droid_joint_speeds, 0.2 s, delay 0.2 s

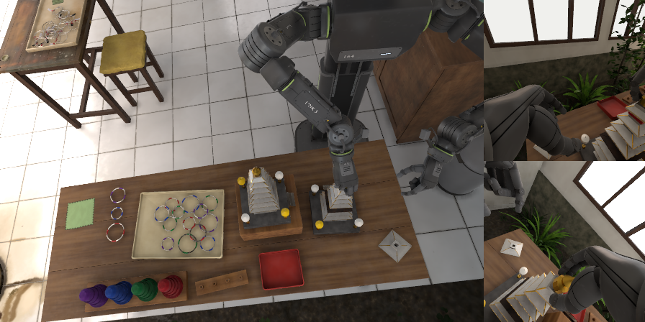R joints 128 27 -140 109 74 -36 75, 550 -104 1122, -2 -1 -100, 97 25 -3, 30, tips 13 18 104, 20 60 105, 6 60 105, -9 34 53, -18 34 48. L joints 74 49 -82 112 50 -45 91, 554 61 1116, 4 -64 -77, -100 -6 0, 29, tips 12 -11 105, 12 -67 106, 6 -37 62, -8 -34 55, -18 -33 50. Torso joints 845. Base. Camera 896 -281 2073, -41 -14 -90, -3 99 -14

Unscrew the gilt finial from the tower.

[-0.11, -0.65, 0.04, -0.71, 0.97, -1.02, 1.29, 0.75, 0.003, 0.010, 0.000, 0.000, -0.005, 0.000, 0.000, -0.005, 0.000, 0.000, 0.000, 0.000, 0.000, 0.000, 0.000, 0.01, 0.00, 0.00, 0.01, 0.01, -0.01, 0.00, 0.64, 0.000, 0.000, 0.000, 0.000, 0.000, 0.000, 0.000, 0.000, 0.000, 0.000, 0.000, 0.000, 0.000, 0.000, 0.000, -0.006, 0.000, 0.000, 0.00]
